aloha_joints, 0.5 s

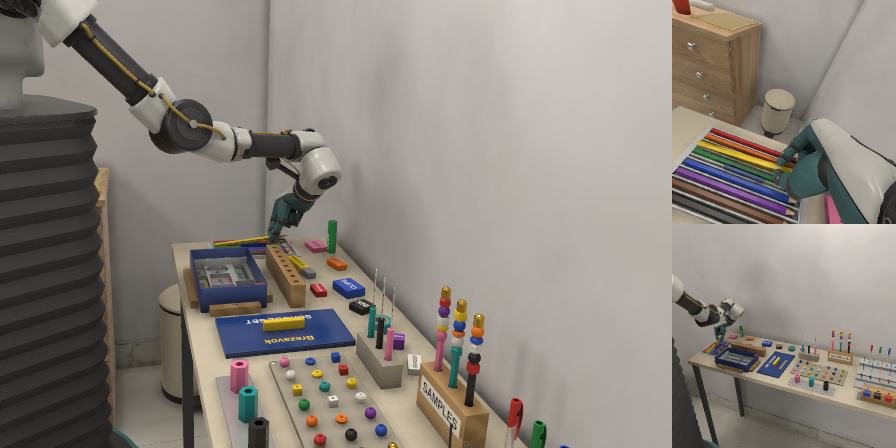R joints 35 18 49 56 -89 -62, 479 -270 28, -32 20 -93, 57 82 -2, 0, tips 15 36 124, 17 54 126, 7 45 62, -10 42 56, -22 42 51. Torso joints 433. Base. Camera -505 -1279 494, 74 61 -29, 65 -76 5
[0.605, 0.319, 0.852, 0.975, -1.550, -1.084, 0.00, 0.015, 0.036, 0.124, 0.017, 0.054, 0.126, 0.007, 0.045, 0.062, -0.010, 0.042, 0.056, -0.022, 0.042, 0.051, 0.433, 0.000, 0.000, 0.000]

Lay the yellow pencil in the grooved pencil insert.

[0.610, 0.320, 0.840, 0.978, -1.537, -1.078, 0.00, 0.016, 0.047, 0.121, 0.018, 0.042, 0.121, 0.007, 0.044, 0.063, -0.010, 0.041, 0.057, -0.021, 0.041, 0.052, 0.433, 0.000, 0.000, 0.000]
